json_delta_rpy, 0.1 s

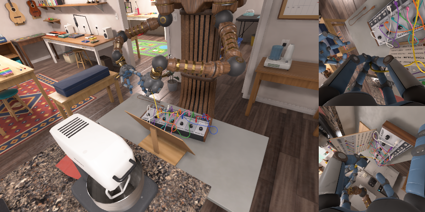R 624 -170 290, 22 74 -64, -96 27 -2, 44, tips 0 -32 164, 146 0 158, 0 31 163, -143 0 160. L 684 4 318, -15 -51 -85, -43 80 -41, 5, tips 0 9 178, 14 -1 179, 0 -15 179, -11 0 178. Base. Camera 1362 640 879, -62 -51 -59, -58 81 -9

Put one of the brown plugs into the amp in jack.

{"right": {"position": {"x": -13.8, "y": 1.9, "z": -10.8}, "rotation": {"roll": -2.6, "pitch": 0.2, "yaw": 0.7}}, "left": {"position": {"x": -0.3, "y": 26.2, "z": -2.8}, "rotation": {"roll": 1.5, "pitch": -2.0, "yaw": -2.9}, "grip": 0.00, "thumb": {"thumb_x": 0.0, "thumb_y": -2.6, "thumb_z": -2.6}, "index": {"index_x": -2.5, "index_y": 0.0, "index_z": -3.0}, "middle": {"middle_x": 0.0, "middle_y": 2.5, "middle_z": -3.5}, "ring": {"ring_x": 2.5, "ring_y": 0.0, "ring_z": -3.0}}}
